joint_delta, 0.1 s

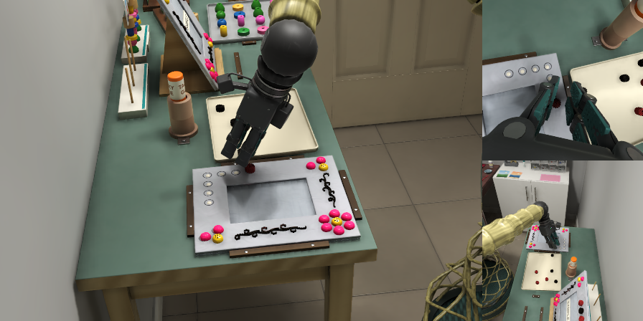R joints 122 14 72 114 91 78 -70, 633 123 875, 41 -9 -91, -21 -98 0, 23. Torso joints 422. Camera 409 1018 1510, 20 -79 -58, -98 -20 -6

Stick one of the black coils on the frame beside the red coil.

R512534503503511507471500
